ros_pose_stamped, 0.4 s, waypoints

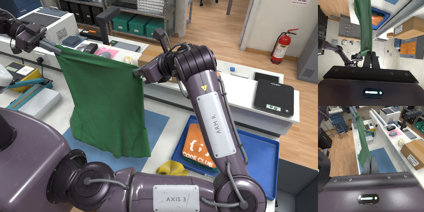R 456 -147 549, 18 83 -53, 97 -23 -1, 3. L 457 180 549, 21 -86 -46, 97 25 -2, 3. Base. Camera -41 -437 975, 64 28 -72, 40 -92 -1
right_pose: {position: {x: 0.4564, y: -0.1468, z: 0.5491}, orientation: {x: -0.685, y: -0.541, z: -0.378, w: 0.308}}
right_gripper: {position: 0.0030}
left_pose: {position: {x: 0.4574, y: 0.1805, z: 0.5486}, orientation: {x: 0.519, y: 0.680, z: -0.324, w: 0.403}}
left_gripper: {position: 0.0031}
base: {forward: 0.0000, left: 0.0000, turn_left: 0.000}

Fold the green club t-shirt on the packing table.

right_pose: {position: {x: 0.4618, y: -0.1495, z: 0.5609}, orientation: {x: -0.682, y: -0.544, z: -0.386, w: 0.300}}
right_gripper: {position: 0.0041}
left_pose: {position: {x: 0.4626, y: 0.1808, z: 0.5599}, orientation: {x: 0.523, y: 0.677, z: -0.315, w: 0.410}}
left_gripper: {position: 0.0053}
base: {forward: -0.0011, left: 0.0000, turn_left: 0.000}
